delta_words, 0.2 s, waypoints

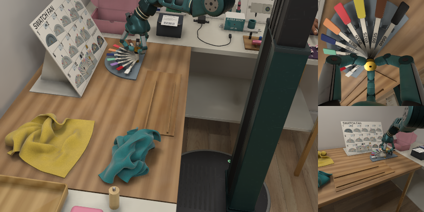R -42 710 1319, 2 100 -1, 100 -2 -3, 22, tips 0 -21 135, 16 9 136, -17 10 136. Base. Camera 766, 4 60 80, 100 -7 0

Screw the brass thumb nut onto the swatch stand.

R left 1 near 1 tipaway 1 cw 20 tipleft 1 close 15t500504498i494494496m505495497 B500500500
